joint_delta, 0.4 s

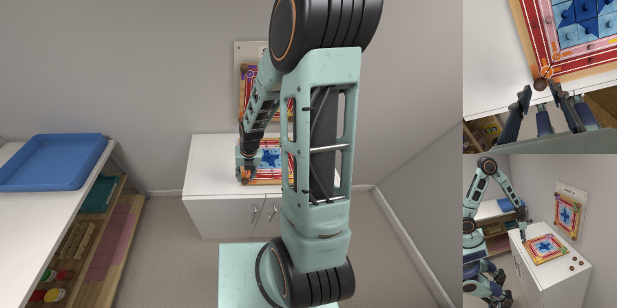R joints -8 29 2 128 -3 23 12, 395 63 859, 0 0 -100, 0 -100 0, 44. Torso joints 378. Base. Camera -4 133 1509, 63 -1 -77, -2 -100 0

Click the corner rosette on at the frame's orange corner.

R498519498500499481501500
